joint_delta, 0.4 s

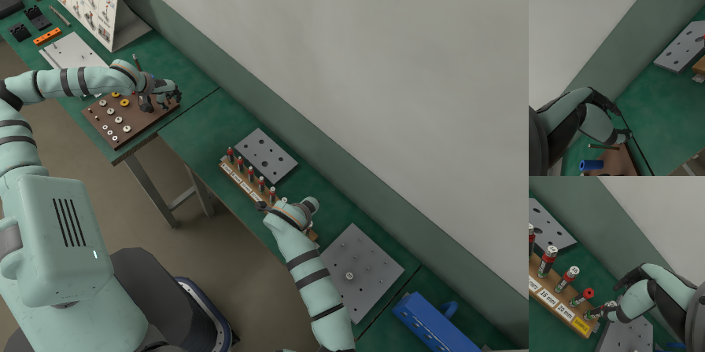R joints 82 62 -62 115 83 -96 102, 551 -152 942, 1 1 -100, 100 0 1, 21, tips 12 16 105, 13 63 106, 5 37 62. L joints 51 96 -38 114 92 -67 59, 520 377 952, 0 0 -100, -100 1 0, 17, tips 13 -19 104, 13 -60 106, 5 -37 62. Torso joints 188. Base. Camera 245 -327 1836, 31 33 -89, 72 -69 0

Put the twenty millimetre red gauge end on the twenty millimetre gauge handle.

R394627543508459638354501t500500500i500500500m500500500 L500499500499500499500501t500500500i500501500m500500500 B500500500
